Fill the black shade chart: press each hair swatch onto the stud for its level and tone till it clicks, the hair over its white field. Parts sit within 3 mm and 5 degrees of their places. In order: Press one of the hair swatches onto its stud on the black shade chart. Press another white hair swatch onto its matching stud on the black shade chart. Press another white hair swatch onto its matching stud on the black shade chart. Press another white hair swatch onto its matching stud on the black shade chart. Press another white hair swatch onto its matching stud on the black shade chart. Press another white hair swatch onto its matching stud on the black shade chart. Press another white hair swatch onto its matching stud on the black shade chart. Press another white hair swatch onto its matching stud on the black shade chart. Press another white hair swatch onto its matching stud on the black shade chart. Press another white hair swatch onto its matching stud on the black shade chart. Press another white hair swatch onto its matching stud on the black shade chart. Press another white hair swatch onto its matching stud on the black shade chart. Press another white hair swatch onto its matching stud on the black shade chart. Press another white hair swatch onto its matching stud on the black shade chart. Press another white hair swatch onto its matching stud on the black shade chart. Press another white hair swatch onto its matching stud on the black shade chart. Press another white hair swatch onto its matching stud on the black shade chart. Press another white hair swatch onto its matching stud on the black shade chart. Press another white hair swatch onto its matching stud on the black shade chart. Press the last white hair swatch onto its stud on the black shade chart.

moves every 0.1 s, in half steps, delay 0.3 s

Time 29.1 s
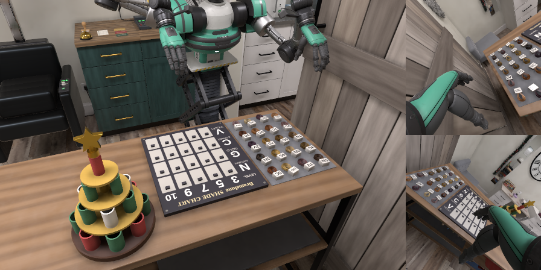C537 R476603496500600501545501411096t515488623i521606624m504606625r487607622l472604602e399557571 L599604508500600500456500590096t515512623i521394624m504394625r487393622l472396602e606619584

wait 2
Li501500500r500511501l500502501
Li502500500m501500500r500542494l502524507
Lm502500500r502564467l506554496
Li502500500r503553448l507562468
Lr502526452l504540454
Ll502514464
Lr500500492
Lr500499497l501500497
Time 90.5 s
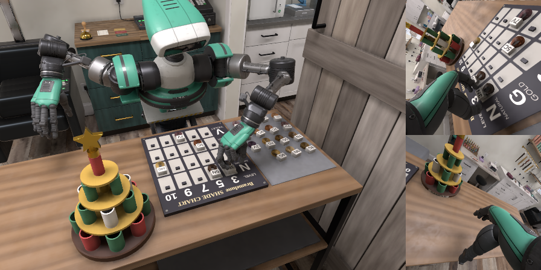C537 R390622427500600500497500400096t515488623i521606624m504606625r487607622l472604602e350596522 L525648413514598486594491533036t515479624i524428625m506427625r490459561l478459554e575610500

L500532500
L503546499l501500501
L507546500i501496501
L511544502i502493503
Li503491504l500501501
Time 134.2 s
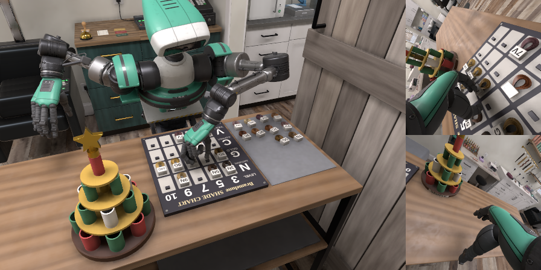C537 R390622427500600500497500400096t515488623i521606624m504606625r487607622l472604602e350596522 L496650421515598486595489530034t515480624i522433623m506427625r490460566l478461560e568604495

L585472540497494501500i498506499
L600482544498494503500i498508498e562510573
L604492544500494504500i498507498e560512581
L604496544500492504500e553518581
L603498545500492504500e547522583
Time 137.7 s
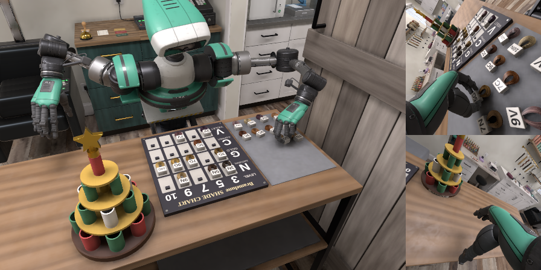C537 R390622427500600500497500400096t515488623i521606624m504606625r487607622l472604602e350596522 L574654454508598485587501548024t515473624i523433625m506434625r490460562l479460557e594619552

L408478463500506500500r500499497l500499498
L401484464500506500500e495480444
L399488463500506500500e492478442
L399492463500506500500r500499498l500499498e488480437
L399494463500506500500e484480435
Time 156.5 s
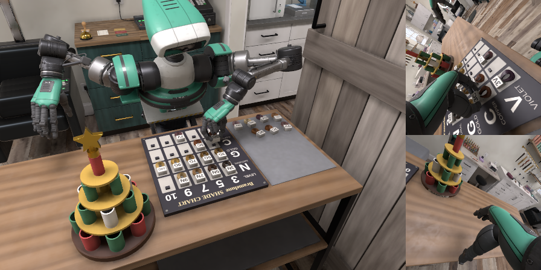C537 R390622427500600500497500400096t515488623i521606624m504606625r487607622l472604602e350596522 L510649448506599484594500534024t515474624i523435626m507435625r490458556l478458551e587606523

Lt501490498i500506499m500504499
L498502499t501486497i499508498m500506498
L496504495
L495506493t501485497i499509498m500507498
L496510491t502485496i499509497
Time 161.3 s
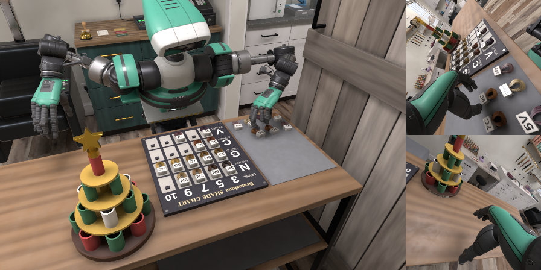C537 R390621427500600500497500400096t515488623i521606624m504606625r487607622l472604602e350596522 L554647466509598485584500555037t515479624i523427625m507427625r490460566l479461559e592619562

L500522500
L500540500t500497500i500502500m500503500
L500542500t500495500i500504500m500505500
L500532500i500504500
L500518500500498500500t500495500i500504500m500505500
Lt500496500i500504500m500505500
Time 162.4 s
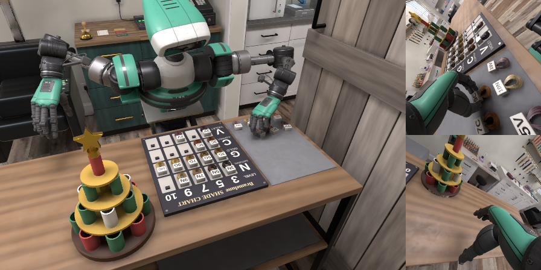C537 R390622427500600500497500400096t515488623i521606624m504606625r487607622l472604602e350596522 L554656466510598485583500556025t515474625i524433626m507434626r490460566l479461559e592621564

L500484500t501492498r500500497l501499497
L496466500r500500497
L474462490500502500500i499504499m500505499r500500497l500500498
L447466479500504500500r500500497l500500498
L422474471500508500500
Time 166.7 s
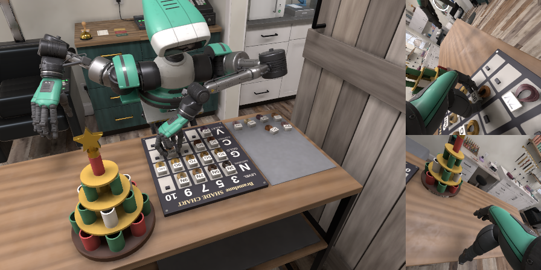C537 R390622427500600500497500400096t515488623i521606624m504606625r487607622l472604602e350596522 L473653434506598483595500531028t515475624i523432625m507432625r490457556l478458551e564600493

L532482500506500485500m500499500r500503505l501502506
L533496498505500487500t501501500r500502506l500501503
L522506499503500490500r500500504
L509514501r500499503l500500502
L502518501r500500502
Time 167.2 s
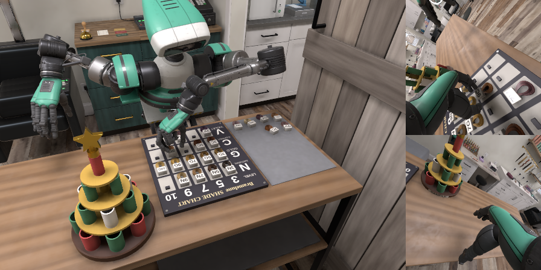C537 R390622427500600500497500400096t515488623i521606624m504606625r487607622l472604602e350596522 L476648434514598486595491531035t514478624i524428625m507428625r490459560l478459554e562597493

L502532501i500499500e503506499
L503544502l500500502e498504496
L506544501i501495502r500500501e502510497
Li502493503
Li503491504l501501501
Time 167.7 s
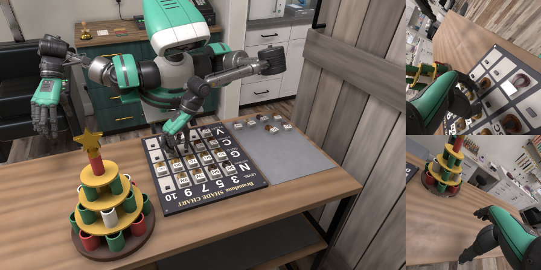C537 R390621427500600500497500400096t515488623i521606624m504606625r487607622l472604602e350596522 L479650433517598487594488531034t515479624i523431624m507428625r490459565l478460558e562597493

Li503489504m499499500
L510534503i504488505
L510506503i504486505
L514478504i504486504
L536466514503498495500i504487502e518482524
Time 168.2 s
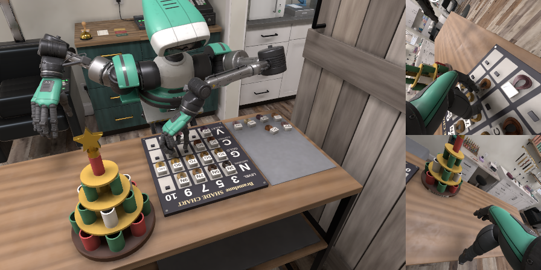C537 R390622427500600500497500400096t515488623i521606624m504606625r487607622l472604602e350596522 L478651433515598486595490531033t515479624i522433623m507428625r490459566l479461560e563597493

L561462526498496499500i501496500e542482547
L585472540497494501500i498505499
L600484544498492503500i497508498
L604490544498490503500i498507498
L606496545501490503500e564524590
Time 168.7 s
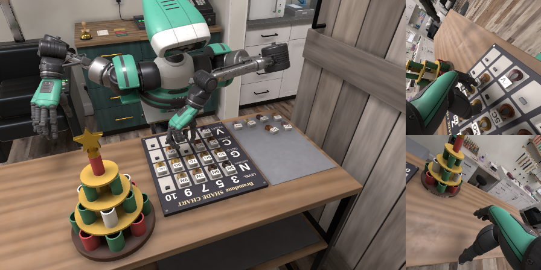C537 R390622426500600500497500400096t515488623i521606624m504606625r487607622l472604602e350596522 L486645436517598488594488532041t515479624i527418627m506427625r490460566l479461560e568595499

L606498545501492503500i500501500e556528595
L606498545498492503500e547530599
L606502545500490504500
L607500543501490503500
L606504545501492503500
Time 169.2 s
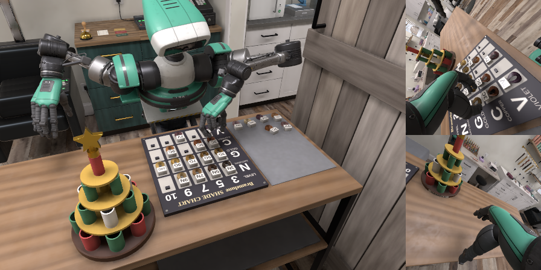C537 R390621427500600500497500400096t515488623i521606624m504606625r487607622l472604602e350596523 L513642448515598487591492540037t515479624i524427625m506427625r490460566l479461560e586601522

L606506545499492502500
L606506545498490503500
L604508544500490504500
L601512542501492503500
L593514539499492502500
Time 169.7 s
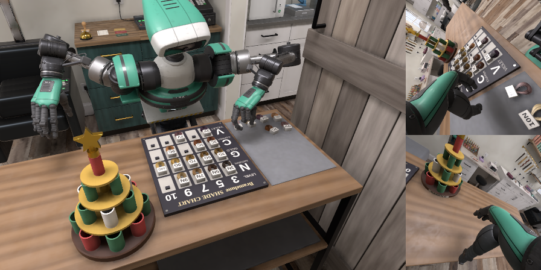C537 R390621427500600500497500400096t515488623i521606624m504606625r487607622l472604602e350596522 L540642459512598486588496547037t515479624i524427625m506427625r490460566l479461560e593612548

L574516531499492502500
L552518523501494503500
L528512511
hold
L500500500
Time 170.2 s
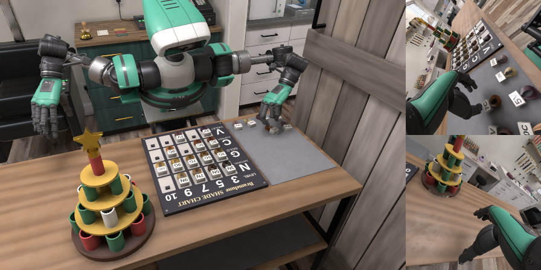C537 R390621427500600500497500400096t515488623i521606624m504606625r487607622l472604602e350596522 L565645470510598485584500554037t515479624i524427625m506427625r490460566l479461560e591621567

hold
L498504499
L498522499498500499500
L498540499t500498500i500503500m501502500
L498542499t500495500i500505500m501504500
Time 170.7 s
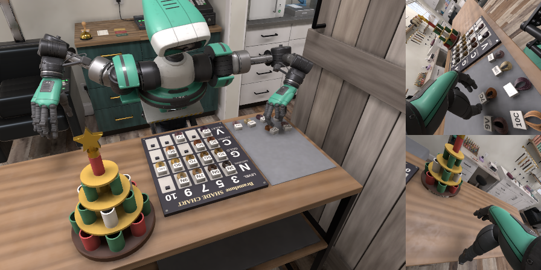C537 R390622427500600500497500400096t515488623i521606624m504606625r487607622l472604602e350596522 L568647471509599486584500555037t515479624i524427625m506427625r490460566l479461560e591621569

L498532499i500505500m500505500
L500518500t500496500i500505500m500505500
Lt500496500i500505500m500505500
Lt500496500m500504500
Lt500498500i500501500m500501500
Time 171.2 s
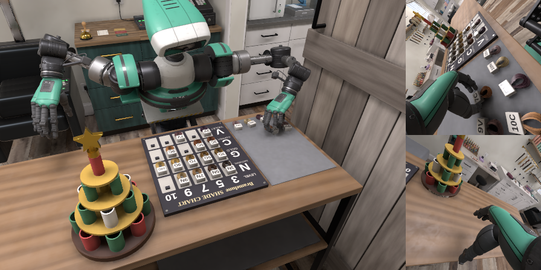C537 R390622427500600500497500400096t515488623i521606624m504606625r487607622l472604602e350596522 L568655471509598485584500555030t515475624i524431625m507430625r490460566l479461560e590623570

Lt500494498i499502499m500502499r500500498l500499498
Lt500491498i499503499r500500497l501500497
L500498500i499504499
L500482500t501491498i500506499m500505499r500500497l501500497
L497466498r500500497
L474462490l500500498
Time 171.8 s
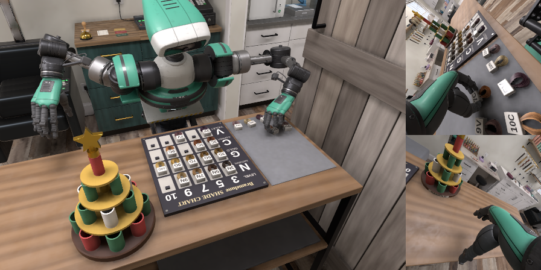C537 R390622427500600500497500400096t515488623i521606624m504606625r487607622l472604602e350596522 L568656471509598485584500555024t515473624i524434625m507433625r490460564l479461558e590623570

L445466480500504500500m499505498r500500497l500500498
L420474470500506500500
L405480464500508500500r500499497l500499498e512474440
Re501494503 L400486461500508500500e508466433
L397488462500508500500e502464428
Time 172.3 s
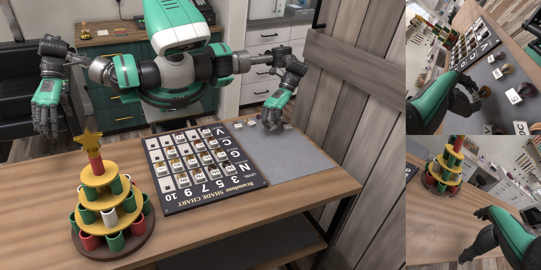C537 R390621427500600500497500400096t515488623i521606624m504606625r487607622l472604602e350596522 L563649469509598485584500554024t515473624i524434626m507434626r490460561l479461555e591621566

L397492462499508502500m500504499r500499498l500499498e497466425
L398492460499508502500e495464421
L400494461497508501500e488466417
L397496462497508501500r499499499l500499499e481466413
L397500462500508500500e474468409
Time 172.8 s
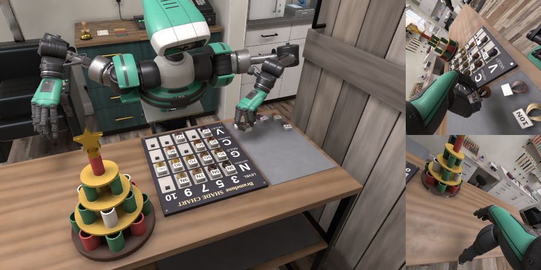C537 R390622427500600500497500400096t515488623i521606624m504606625r487607622l472604602e350596523 L536645459509598485588500548024t515473624i524435626m506434625r490459558l479460552e593612548

L400500461500508500500e463466407
L399504463499508502500e459470414
L400506461499506502500e450474414
L408512463499506502500e450480423
L419516468497508501500
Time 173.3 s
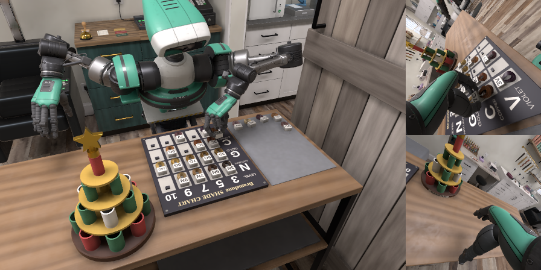C537 R390622427500600500497500400096t515488623i521606624m504606625r487607622l472604602e350596523 L510645449508598485591499541024t515473624i524435626m506434625r490458556l478458550e587603523

L441520478497508501500
L462524485
L483516493499502502500
hold
hold
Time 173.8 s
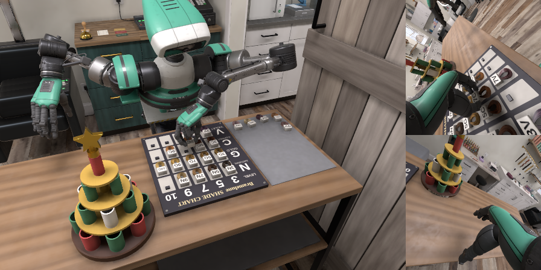C537 R390622426500600500496500400096t515488623i521606624m504606625r487607622l472604602e350596523 L487648440507598484594499535024t515473624i524435626m506434625r490458556l478458550e574599504

hold
L501500498500498500500t501489497i499506498m500505498r500499500
L499502497500496500500t502486497i498508498m500507498
L499506495t502485496m500507497
L499508495
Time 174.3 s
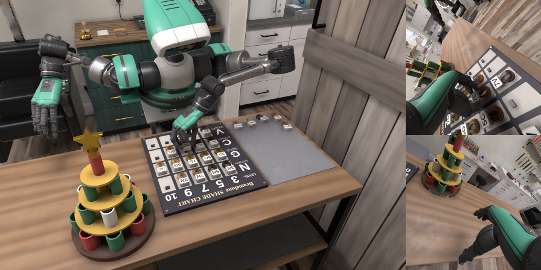C537 R390622427500600500497500400096t515488623i521606624m504606625r487607622l472604602e350596523 L485651439506598483594500534024t515473624i524435626m506434625r490458556l478458550e573599502

L500512496
L500514500t501485496
L501510503
hold
hold
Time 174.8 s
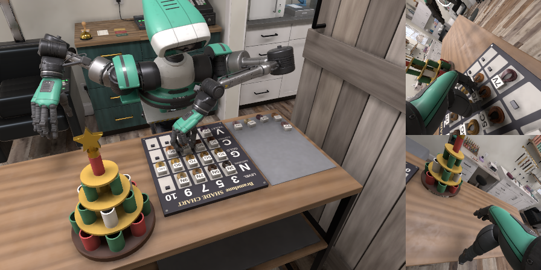C537 R390622427500600500497500400096t515488623i521606624m504606625r487607622l472604602e350596523 L485653438506598484593500536023t516473624i523435626m507435625r490457556l478458550e573600502

Lt501489497i500506498m500505498
Lt500496499i500502499m500502499
L500500500t500501500i500499500m500499500
Lt500501500i499498500m500499500
L500498500t500502500i500498500m500498500
L500494500t500502500i500497500m500497500
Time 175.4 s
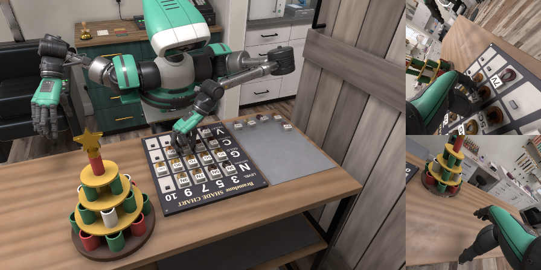C537 R390622427500600500497500400096t515488623i521606624m504606625r487607622l472604602e350596523 L485653438506598483593500536024t515473624i524435625m507434625r490457556l478458550e573600502

L500482500500500496500t500505500i500494500m500494500r500501501l500501501
L502470501503500490500t500504500m500495500r500500503l501503503
L518472501505500487500r500501504l500501504e490478501
L534482501505500484500r500500505l501502504e498482508
L534496501505500487500r500502506l501501505e500488507
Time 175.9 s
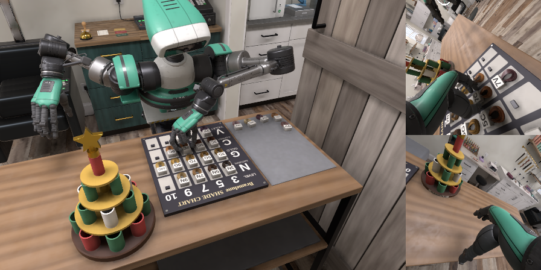C537 R391622427500600500497500400096t515488623i521606624m504606625r487607622l472604602e350596523 L485651438509598484593498536033t515478624i523429625m507429625r490457556l478459551e572599501

L522506501503500490500r500501504l501501504
L509512501i501500500r500500502l500500503
L502520501r500500502
L500530500l500500502
L502542501
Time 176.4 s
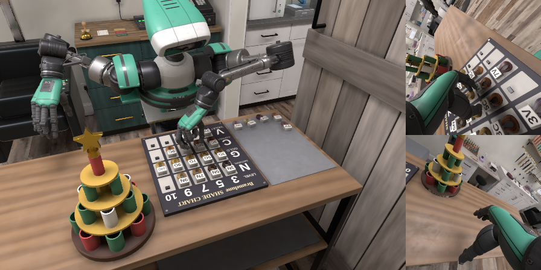C537 R390622427500600500497500400096t515488623i521606624m504606625r487607622l472604602e350596523 L492649439519597488593486535037t515479624i523427625m507427625r490459564l479461558e571596502

L506542501r500501501
Li501494502
Li502492503
Li502490504
L511532502i503489504
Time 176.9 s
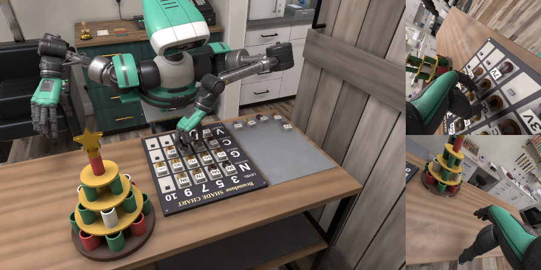C537 R390622427500600500496500400096t515488623i521606624m504606625r487607622l472604602e350596523 L490650438517598486593489536034t515479624i522433623m507427625r490459566l478461560e572597502

L511504502i503488504
L514478504i503487504e497486505
L534466513502502497500i503489503e513484526
L557462526500504500500i501498500
L579470536499506502500i499506499
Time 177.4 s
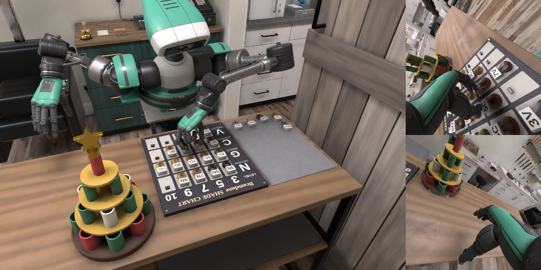C537 R390622427500600500497500400096t515488623i521606624m504606625r487607622l472604602e350596523 L492649438518598487593488536037t515479624i524427626m507427625r490460566l478461560e572597502

L591484539499506502500i498507498
L595492539501508503500i498505499e552528578
L597496540501508503500
L597496540501508503500
L597500540501508503500
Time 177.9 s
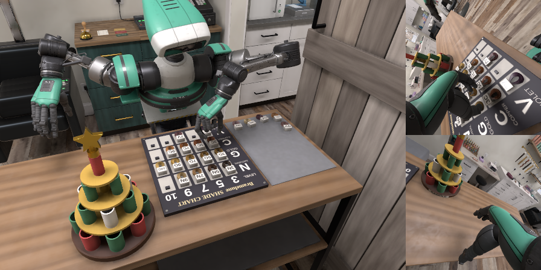C537 R390621427500600500497500400096t515488623i521606624m504606625r487607622l472604602e350596523 L509642446516598486594489532038t515480624i524426626m507427625r490460566l478461560e582599515

L597500540501508503500
L597502540501508503500e515530573
L597502540501508503500e512526571
L597502540500506504500e506524566
L597504540500506504500
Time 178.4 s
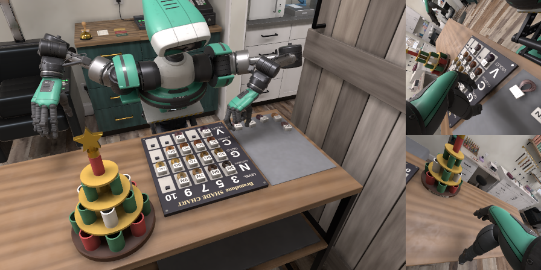C537 R390622427500600500497500400096t515488623i521606624m504606625r487607622l472604602e350596523 L535642456511598484597493524038t515480624i523427626m507427625r490460566l478461560e592609536

L597504540501508503500
L597506540501508503500
L595508539501508503500
L592512537501508503500
L586512535501508503500
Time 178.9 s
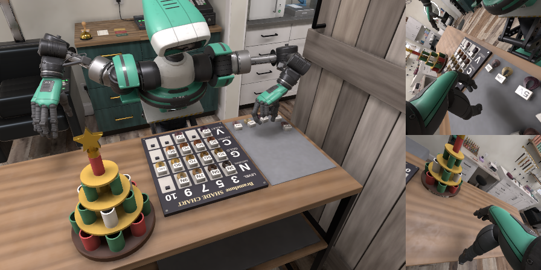C537 R390621427500600500497500400096t515488623i521606624m504606625r487607622l472604602e350596523 L560642467506598483598497518038t515480624i523427626m507427625r490460566l478461560e593616553

L567516527501506503500
L546518520
L525514510502502501500
hold
L500500500
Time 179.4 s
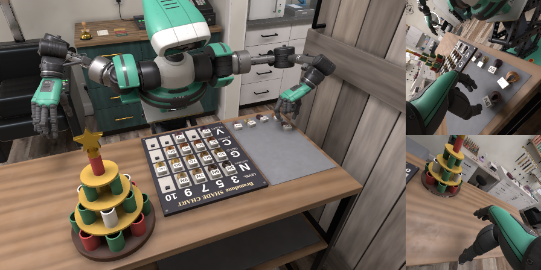C537 R390621427500600500497500400096t515488623i521606624m504606625r487607622l472604602e350596523 L581646475501598482599501511038t515480624i523427626m507427625r490460566l478461560e593619561

hold
L500502500
L500520500
L497540501501500498500t500498500i500504499m500502500
L499542502t500492500i500506499m500504500
L500532500t500496500i500506500
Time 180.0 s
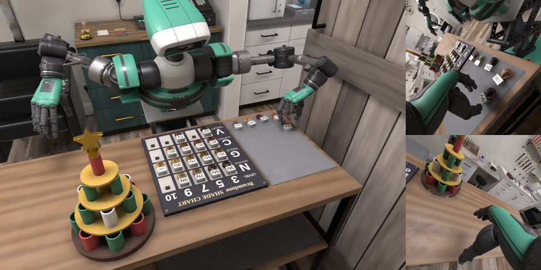C537 R390622427500600500497500400096t515488623i521606624m504606625r487607622l472604602e350596523 L583647476501598482599501510038t515480624i523427626m507427625r490460566l478461560e592620562

L500518500t500496500m500504500
Lt500496500i500503500m500504500
Li500504500m500504500
Lt500499500i500501500m499500500
Lt500496498i500503499m499501499r500500499l501500499
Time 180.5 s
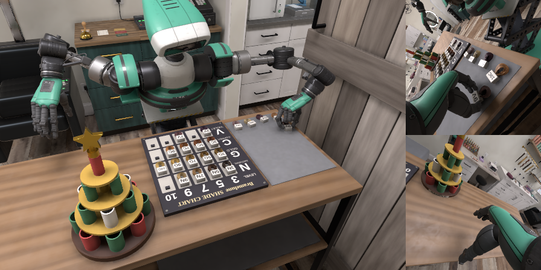C537 R390622427500600500497500400096t515488623i521606624m504606625r487607622l472604602e350596523 L583656476502599483599500510028t515475624i523433625m507431625r490460566l478461560e592621563

Lt501492498i500504499m499503499r500500497l501500497
L500498500m500503499
L500482500i499505499m500504499r500500497
L494466499r500500497l501499497
L469462494498498499500
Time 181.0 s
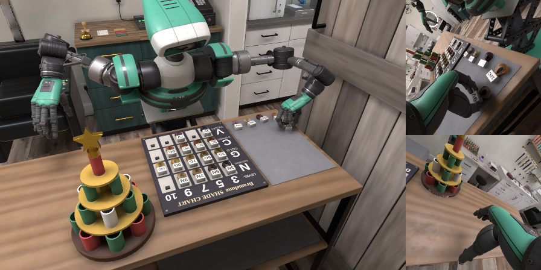C537 R390622427500600500497500400096t515488623i521606624m504606625r487607622l472604602e350596523 L583656476502599483599500510024t515473624i524434625m506433625r490460564l479461558e592621563

L438468487t501492498r500500497
L411476481500496500500r500500497l500500498
L396482477500494500500
L389486476499492502500t500492498r500499497l500500498
Re500502500 L388488477499494502500e503482471
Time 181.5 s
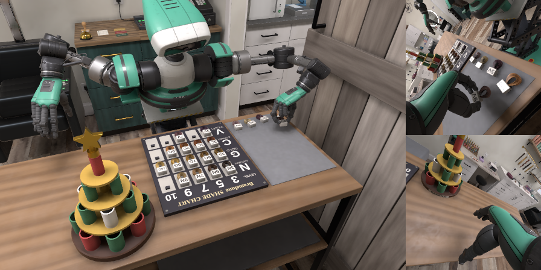C537 R390621427500600500497500400096t515488623i521606624m504606625r487607622l472604602e350596523 L574648475503598482599499512024t515473624i523434625m506433625r490460560l479460555e592620562

L388490477499494502500e503476463
L387492476499494502500r499499499l500499499e503476455
L387494476499494502500e500476444
L388494475499494502500e497472436
L388496475499494502500r500499499l500499499e493470429
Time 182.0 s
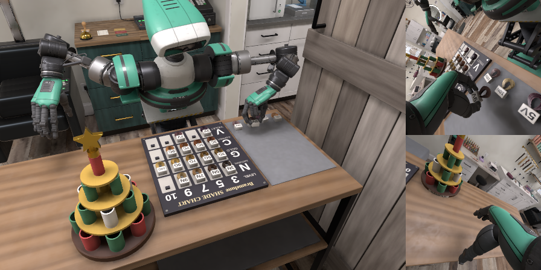C537 R390622427500600500497500400096t515488623i521606624m504606625r487607622l472604602e350596523 L545645468504598483598499518024t515473624i523434625m506433625r490459557l479460552e593616555

L387498476499494502500e485464422
L387500476499492502500
L388498475499492502500
L387500476499494502500e460454413
L387502476499494502500
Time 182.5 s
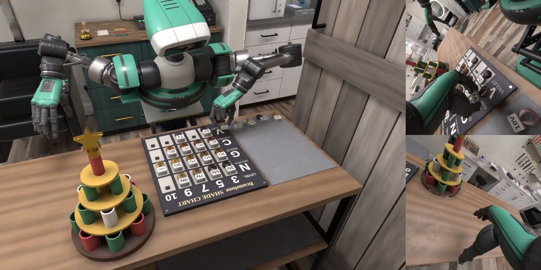C537 R390622427500600500497500400096t515488623i521606624m504606625r487607622l472604602e350596523 L515644462505599484597499523024t515473624i523434625m506433625r490458556l478459551e592609537

L388504475497494501500
L388506475497494501500
L396510477499494502500e427460426
L408516479499494502500
L433520484498494499500
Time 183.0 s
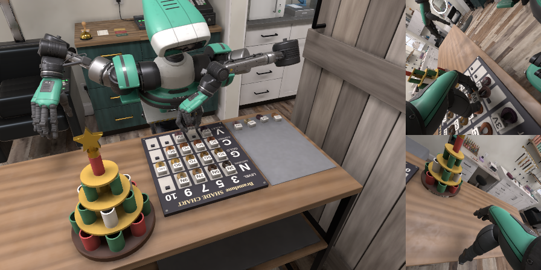C537 R390622427500600500497500400096t515488623i521606624m504606625r487607622l472604602e350596523 L486645456506598484596499529024t515473624i523434625m506433625r490458556l478459551e580597514

L456522488
L479514492499498502500
L494504499499498502500
L500500500
hold
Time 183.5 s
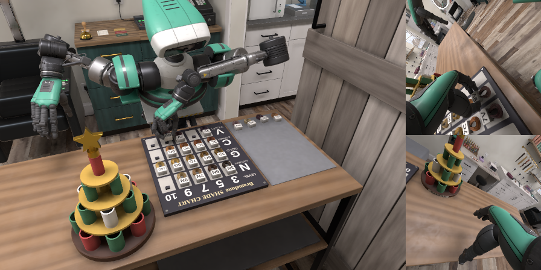C537 R390622427500600500497500400096t515488623i521606624m504606625r487607622l472604602e351596523 L467650452507598484594498533024t515473624i523434625m506433625r490458556l478459551e564590499

Lt501491498i499506498m500504499r500499500
L499502497500496500500t501487497i499508498m500506498
L499506495500494500500
L498508492500496500500t501486497
L498508492
